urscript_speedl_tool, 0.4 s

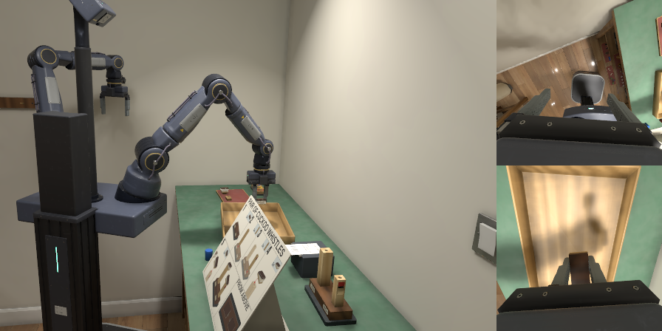R 72 544 1602, 0 100 0, 97 0 23, 33. L -603 246 1882, 0 100 -1, 97 0 -23, 110. Base. Camera 671, 1 24 97, 100 -4 0

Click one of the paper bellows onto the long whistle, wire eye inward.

speedl(in_tool([-0.006, 0.001, 0.001, 0.00, 0.00, 0.00]), a=5) # right
rq_move(201) # right
speedl(in_tool([-0.006, 0.005, -0.003, 0.00, 0.00, 0.00]), a=5) # left
rq_move(0) # left
set_base([-0.218, -0.101, 0.008])
